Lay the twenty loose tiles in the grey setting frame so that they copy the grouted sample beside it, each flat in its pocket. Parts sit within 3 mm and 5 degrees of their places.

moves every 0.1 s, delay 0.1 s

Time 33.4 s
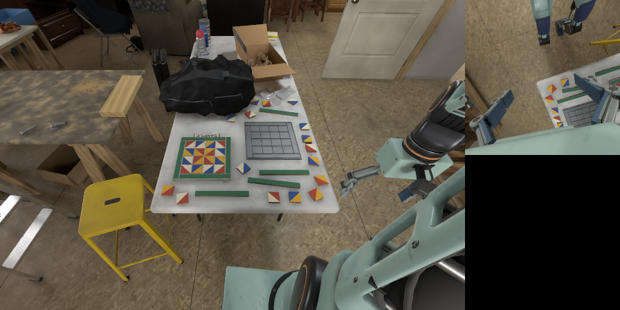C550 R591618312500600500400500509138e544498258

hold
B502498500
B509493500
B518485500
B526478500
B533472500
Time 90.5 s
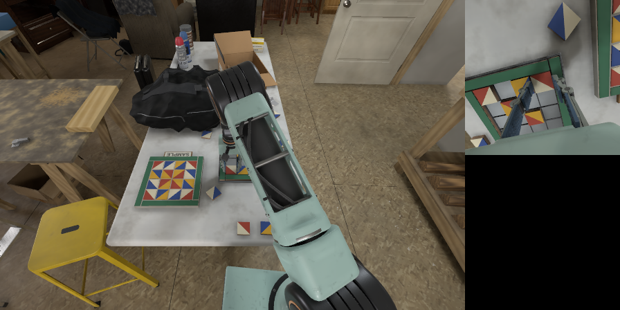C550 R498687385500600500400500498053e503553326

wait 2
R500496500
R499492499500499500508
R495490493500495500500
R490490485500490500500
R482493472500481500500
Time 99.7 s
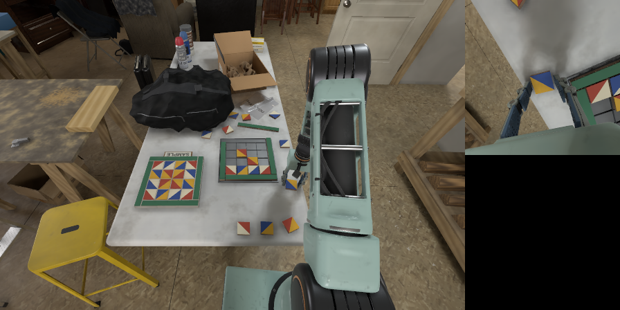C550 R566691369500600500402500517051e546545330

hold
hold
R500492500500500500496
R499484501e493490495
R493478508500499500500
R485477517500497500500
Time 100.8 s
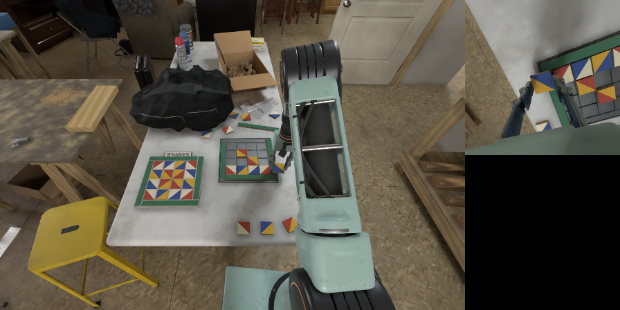C550 R549681387500600499400500507047e532546331

R476509527502496500500
R487506515502498501500
R496503505
hold
hold
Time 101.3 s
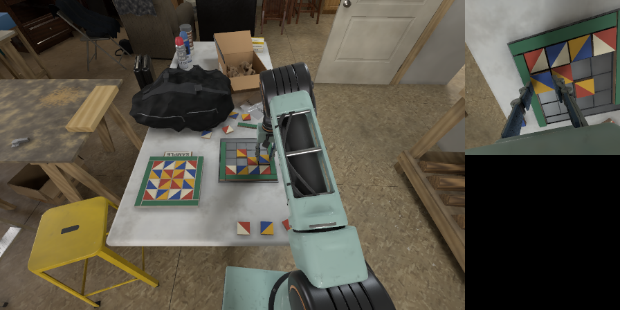C550 R537685399500600500400500500047e527557335

hold
R500502500
R499504500500499500500
R499505500
R500505500
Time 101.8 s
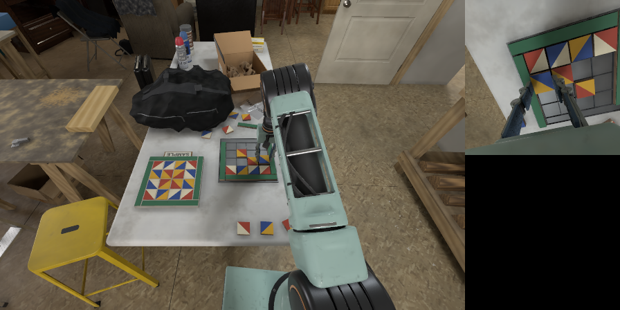C550 R537686399499600500400499499047e527557335

R500504500
hold
hold
R500500500500500500510
R500500500500500500506
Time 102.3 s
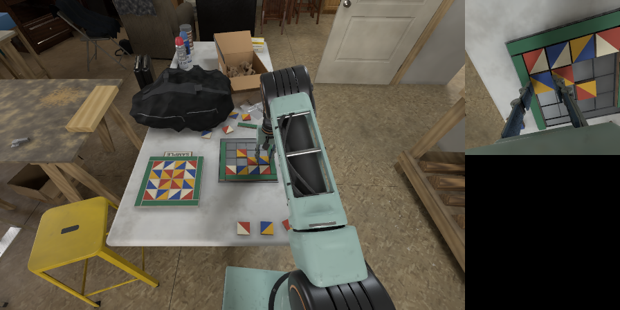C550 R537687399500600500400500499047e527558335

hold
hold
hold
hold
R500491500
R499482499500500500508
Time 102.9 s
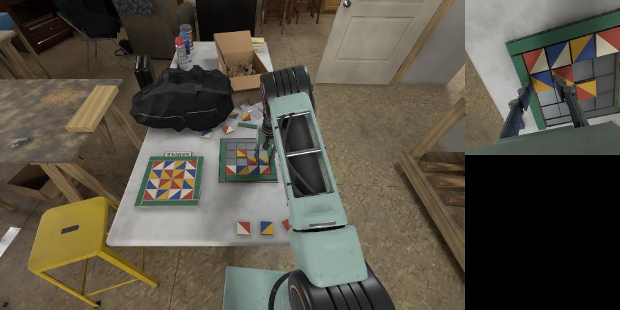C550 R537687399500600500400500499053e527558335

R492474495500499500500
R483474487499498500500
R467480476500496500500
R455488466500495499500
R447495461499494499500e466477478
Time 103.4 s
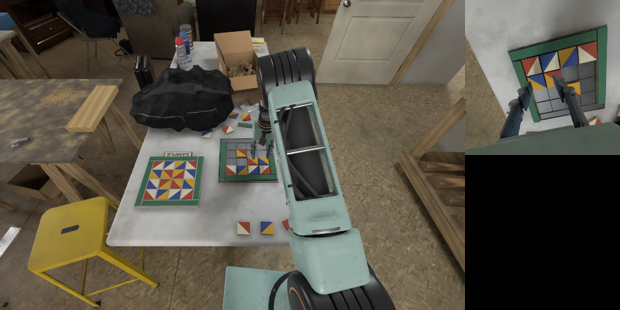C550 R529676393499600500400499496053e523546329

R444498459499494500500e466482478
R444500458499494500500
R445500458499494500500
R444500458499494500500
R445500459500494500500
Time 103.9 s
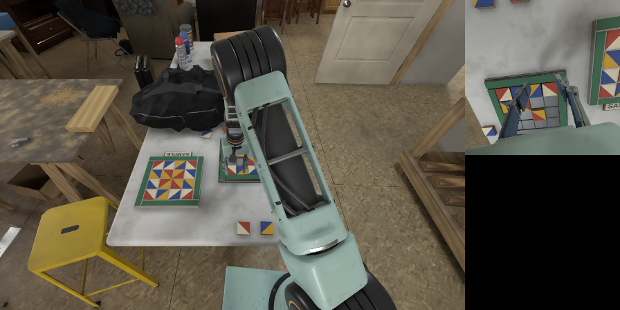C550 R500674371500600500401500484061e505536317

R445500459500494500500
R444500459499494500500
R444500459499494500500
R448500461499494501500
R460500469500495501500
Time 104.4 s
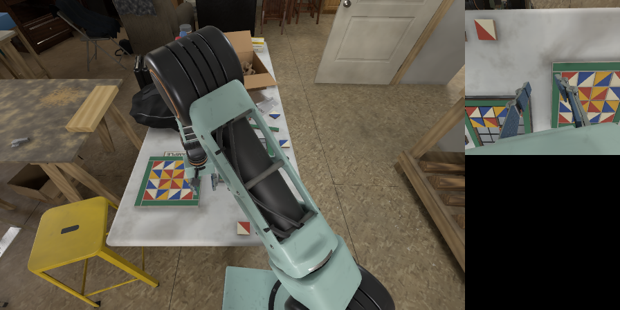C550 R470674348501600500404501473061e489532302

R472500479500497500500
R485500489
R495500497
hold
hold
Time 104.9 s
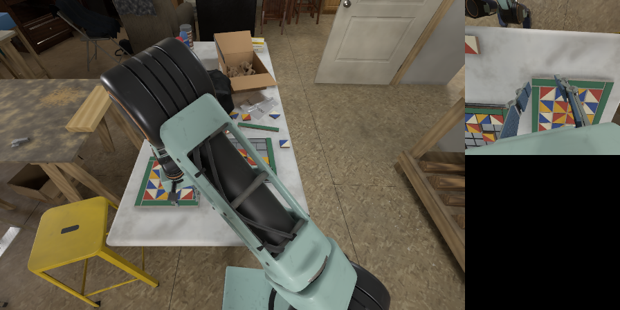C550 R457674338501600500405501469061e482532295

hold
hold
B500499501
B500497504
B500494507
B501491510
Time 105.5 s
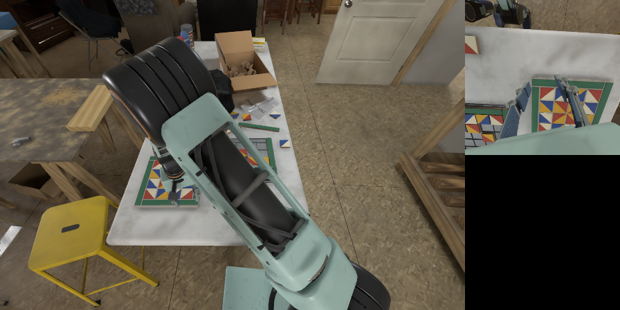C550 R457674338500600500405500469061e483532295

B502488513
B502486516
B502483519
B502481522
B503479524
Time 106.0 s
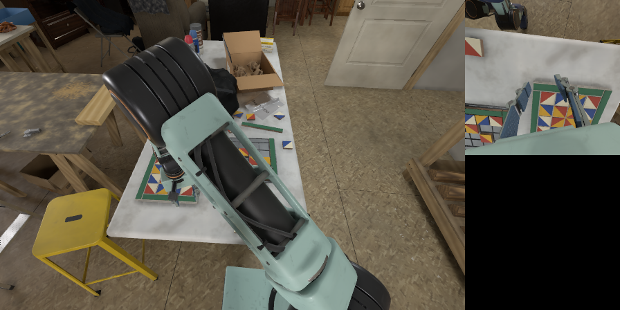C550 R457674338500600500405500469061e482532296

B503477526
B503475529
B503473531
B504471534
B505469536
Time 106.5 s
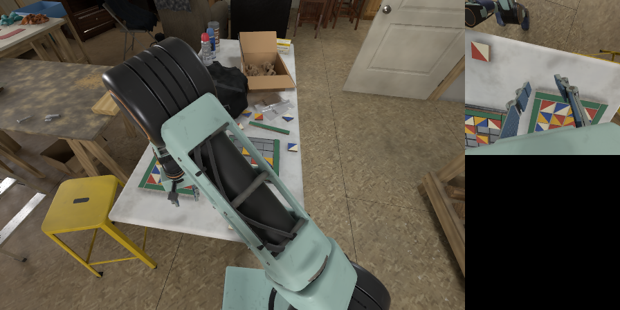C550 R457674338500600500405500469061e482532296

B505467538
B505466539
B505465540
B505464541
B505462543
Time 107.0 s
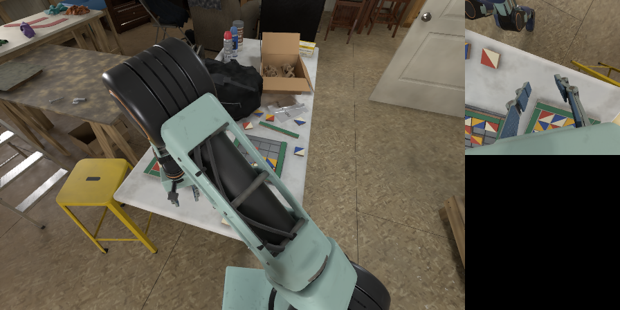C550 R457674338501600500405500469061e481532296

B506461544
B506462544
B506461545
B506461545
B506460546
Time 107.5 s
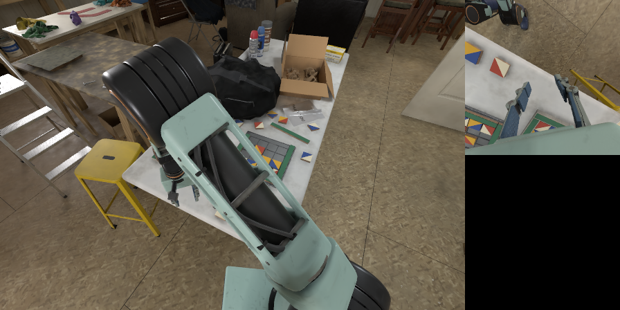C550 R457674338501600500405500469061e481532296

B506460546
B506460546
B505461545
B505461544
B506462543
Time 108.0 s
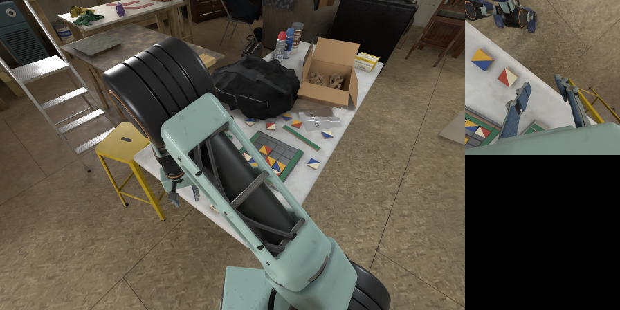C550 R457674338500600500405500469061e481532296

B506463543
B505464542
B505465540
B505466539
B504468537
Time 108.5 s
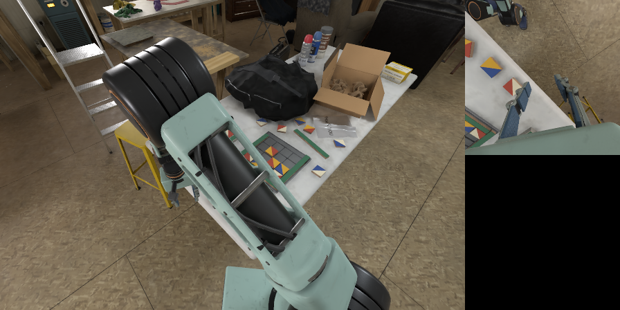C550 R457674338500600500405500469061e481532296

B504469535
B504471533
B504473531
B503475529
B503477526
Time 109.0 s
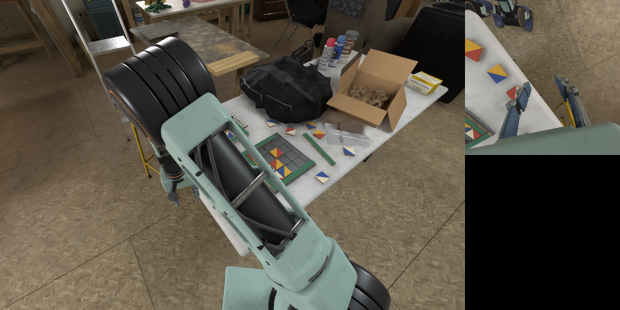C550 R457674338500600500405500469061e482532296

B503479524
B503481521
B502484519
B501486516
B501489513
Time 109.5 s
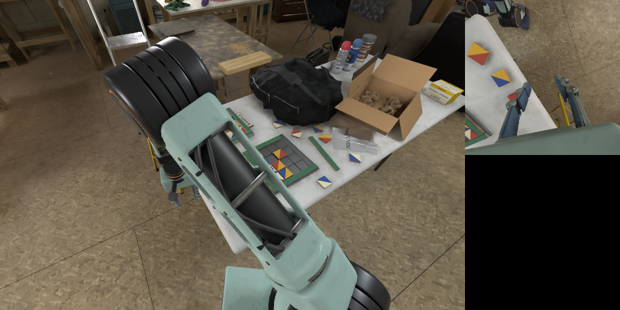C550 R457674338500600500405500469061e482532295

B501491510
B501494507
B500496504
B501497502
B507493504
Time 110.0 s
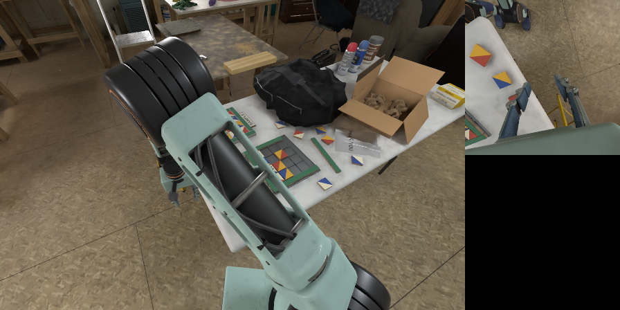C550 R457674338500600500405500469061e482532295

B514487509
B518483512
B516485510
B509492505
hold
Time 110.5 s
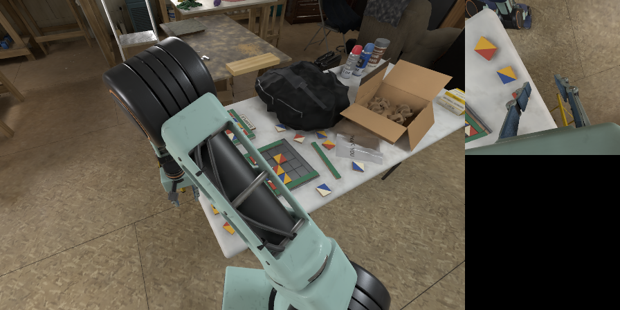C550 R457674338500600500405500469061e482532295

B499500500
B500499500
B502498501
B503497502
B504496503
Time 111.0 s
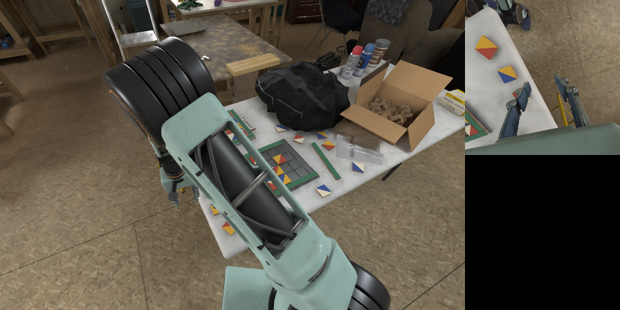C550 R457674338500600500405500469061e482532295

B505496503
B505495503
B505495503
B505494503
B506494503
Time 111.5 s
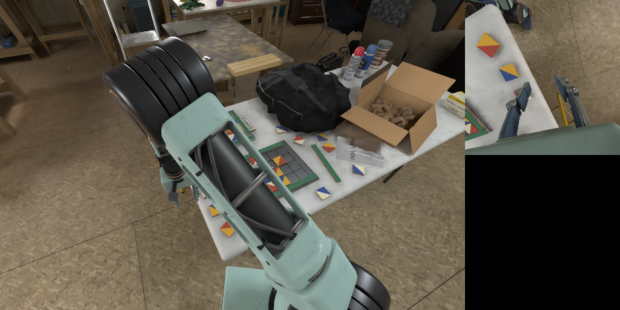C550 R457674338500600500405500469061e482532295

B507494504
B507494504
B507493505
B507492505
B508492505
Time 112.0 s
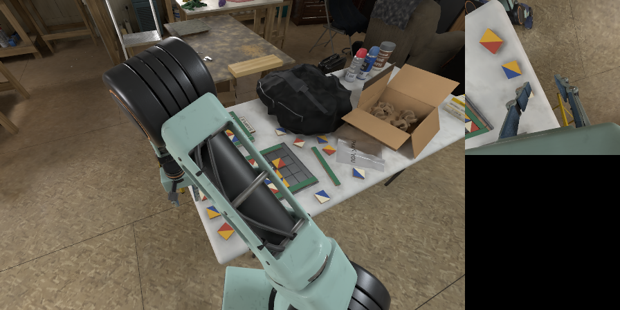C550 R457674338500600500405500469061e482532295

B508493504
B508493504
B508493505
B508492505
B507493505
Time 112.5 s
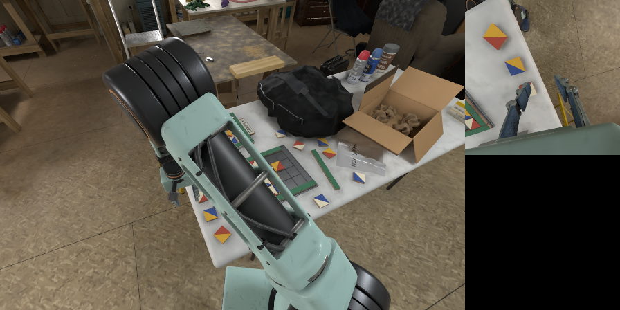C550 R457674338500600500405500469061e482532295

B507493505
B507493504
B507493504
B507494504
B506494504
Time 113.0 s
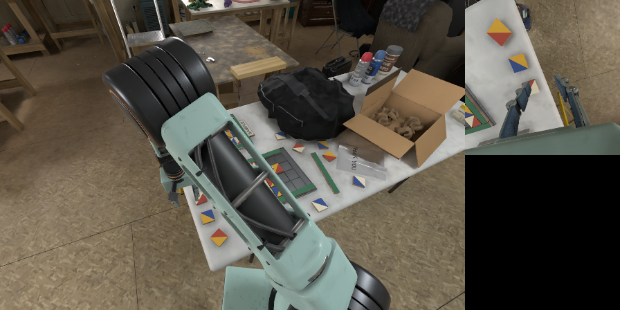C550 R457674338500600500405500469061e482532295

B505494503
B505495503
B505496503
B504496503
B503496502
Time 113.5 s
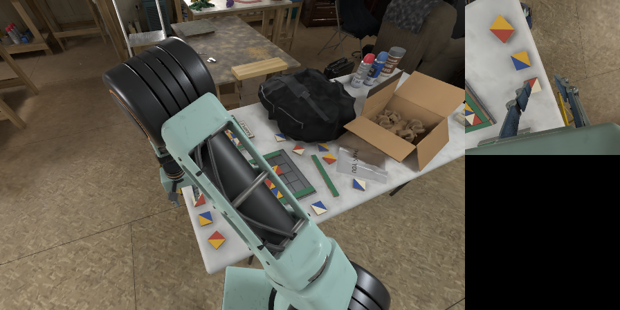C550 R457674338500600500405500469061e483532295

B503497502
B503498501
hold
B501499501
hold
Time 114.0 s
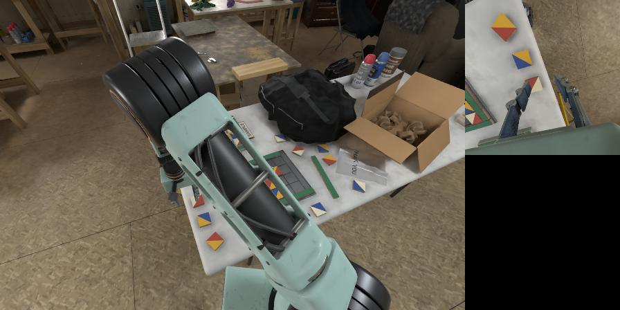C550 R457674338500600500405500469061e483532295

hold
hold
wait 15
R502503502
R505507506500499500500
R510515513500498500500
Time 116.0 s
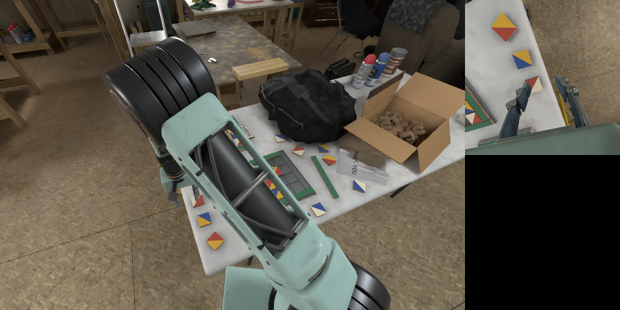C550 R457674338500600500405500469061e483533296

R515522518500497500500
R515523516500497501500
R512520513500498501500
R506512508
R502504503
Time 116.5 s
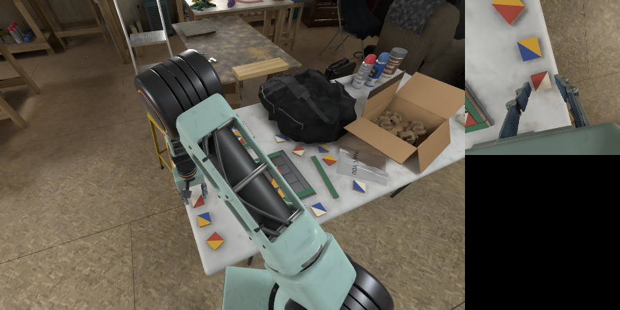C550 R464685346500600500406500465061e485540305

hold
R501500500
hold
hold
R499506501500499500500
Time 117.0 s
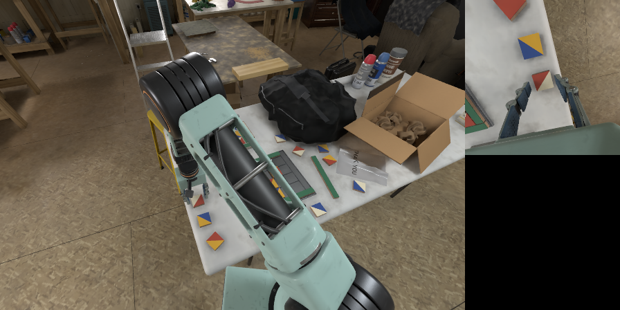C550 R464686347500600500406500465061e485541306

R499512501
R499512501
R499508501
R499504500
hold
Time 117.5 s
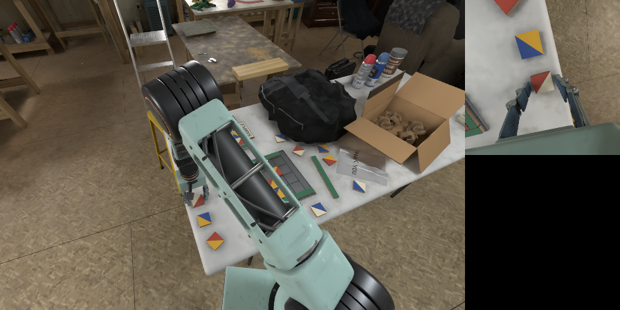C550 R464691347500600500407500464061e484544308

hold
R500500500500500500483
hold
hold
hold
hold
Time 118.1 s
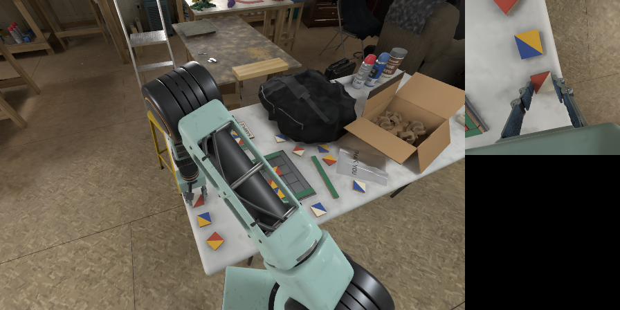C550 R464691347500600500407500464047e484545309

hold
R500492500500500500496
R502483500
R510474501
R520471503
R537475506
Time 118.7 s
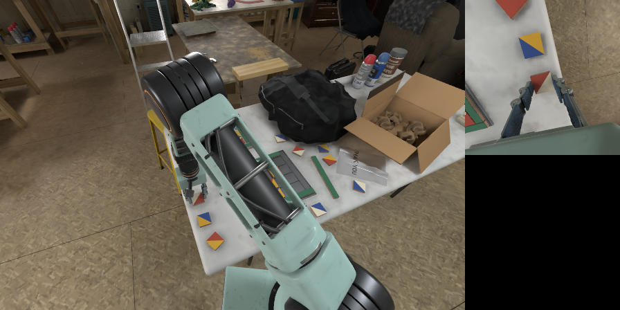C550 R466684347500600500407500464047e486539306

R553483507
R562491509499499500500
R564496509
R565499509
R564500509
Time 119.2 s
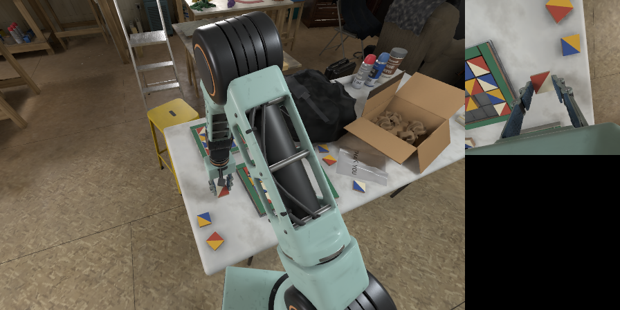C550 R493676352499600500407499463047e505529311

R564500509500499499500
R566500509
R565500509
R564500509e538502507
R565501509e538504506
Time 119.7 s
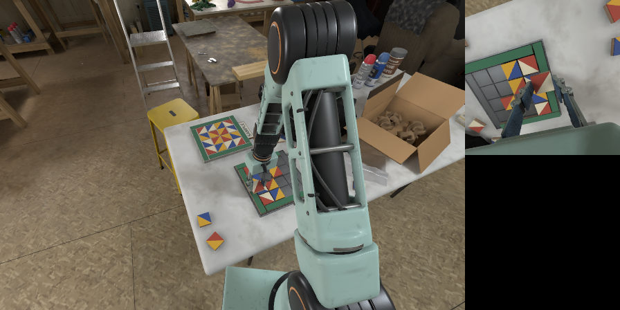C550 R529676357500600500408500462047e528528318

R565503509500499499500e540506506
R564508509e541512507
R559513508e538516508
R548516507501500500500e531518508
R533515505
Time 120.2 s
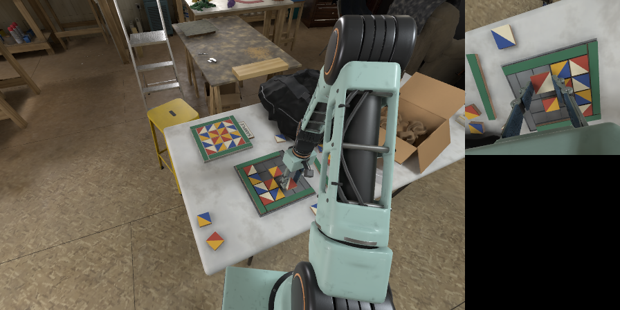C550 R563679362500600499408500461047e550533321

R517510502
R506504501
hold
hold
hold
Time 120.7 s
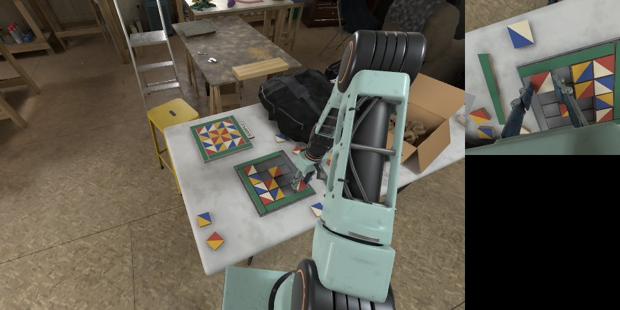C550 R573684364500600500408500461047e557538323

R499501501
R498503503
R499505503
R500507501
R500508500
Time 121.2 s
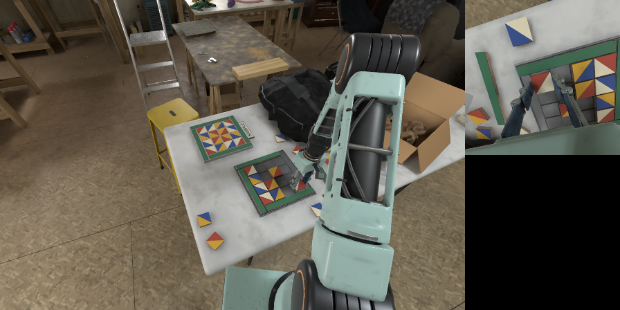C550 R572686365500600500408500461047e556539324

R500507500
R500505500
R500503500500500500510
R500501500500500500506
hold
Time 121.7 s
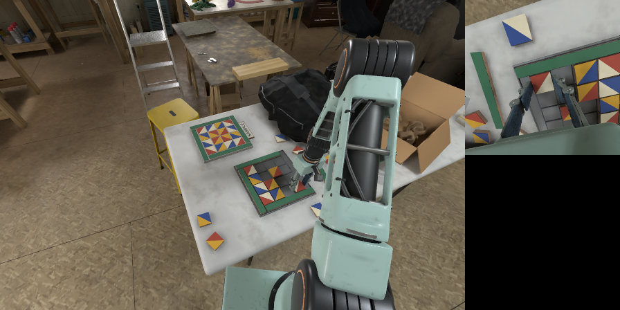C550 R572689365500600500408500461055e557541326

hold
hold
hold
R500495500
R500490499500500500508
R504487493
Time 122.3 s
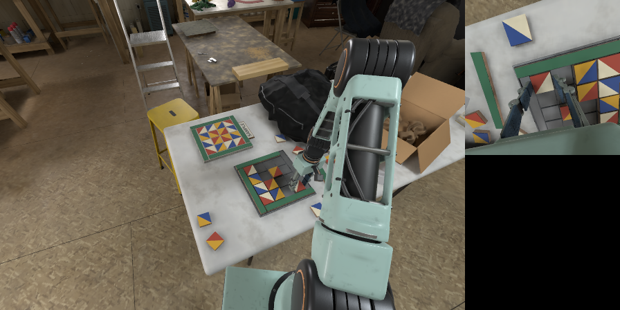C550 R572688365500600500408500461053e557541325

R509487485
R516490473
R522495461499501500500
R526501456
R526505456500501500500
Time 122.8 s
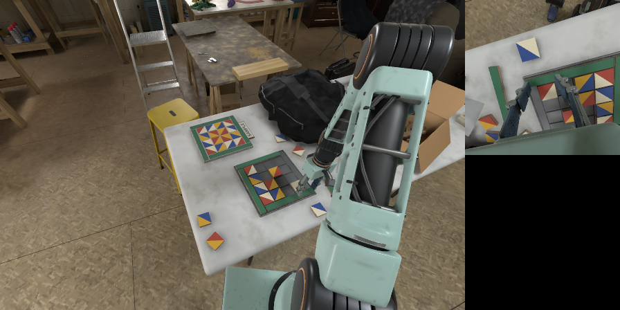C550 R579682354500600500408500461061e562534319

R521508465
R514508477
R507506488
R503502495
hold
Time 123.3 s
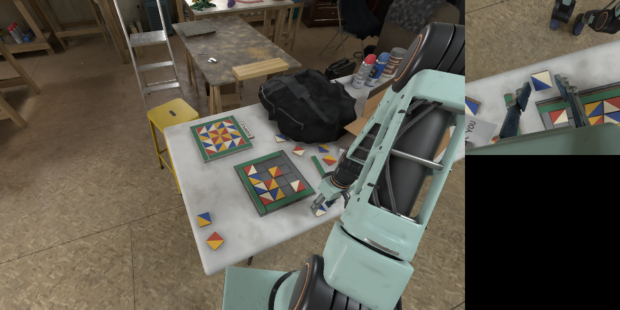C550 R588686338500600500407500462061e573533313

hold
hold
R500503503
R500506505
R500509504
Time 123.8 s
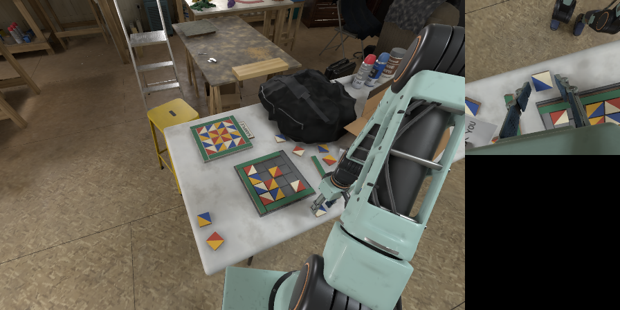C550 R589686338500600500407500462061e573533314

R500510502
R500508501
R500505500
hold
hold
